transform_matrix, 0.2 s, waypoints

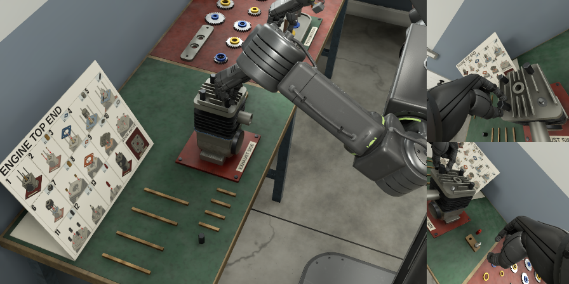R 454 -289 1072, 0 0 -100, 97 26 0, 15, tips 13 20 104, 13 58 105, 5 37 62, -8 34 55, -18 33 50. L 499 -15 1041, 1 2 -100, -90 -44 -1, 1, tips 3 -29 105, 24 -46 106, 5 -37 58, -9 -34 52, -18 -35 47. Base. Camera 150 930 1954, 26 -63 -73, -92 -38 1
right matrix: -0.258 0.966 0.000 0.454 0.966 0.258 0.002 -0.289 0.002 0.000 -1.000 1.072; gripper: 0.015; thumb: 0.013 0.020 0.104; index: 0.013 0.058 0.105; middle: 0.005 0.037 0.062; ring: -0.008 0.034 0.055; little: -0.018 0.033 0.050
left matrix: 0.437 -0.899 0.007 0.499 -0.899 -0.437 0.018 -0.015 -0.013 -0.014 -1.000 1.041; gripper: 0.001; thumb: 0.003 -0.029 0.105; index: 0.024 -0.046 0.106; middle: 0.005 -0.037 0.058; ring: -0.009 -0.034 0.052; little: -0.018 -0.035 0.047
base: 0.000 0.000 0.000

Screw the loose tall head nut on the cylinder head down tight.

right matrix: -0.258 0.966 -0.001 0.455 0.966 0.258 0.002 -0.289 0.003 0.000 -1.000 1.072; gripper: 0.014; thumb: 0.012 0.020 0.104; index: 0.012 0.058 0.105
left matrix: 0.437 -0.900 0.007 0.499 -0.900 -0.436 0.018 -0.015 -0.013 -0.014 -1.000 1.041; gripper: 0.006; thumb: 0.005 -0.025 0.105; index: 0.021 -0.051 0.106; middle: 0.005 -0.037 0.057; ring: -0.009 -0.035 0.052
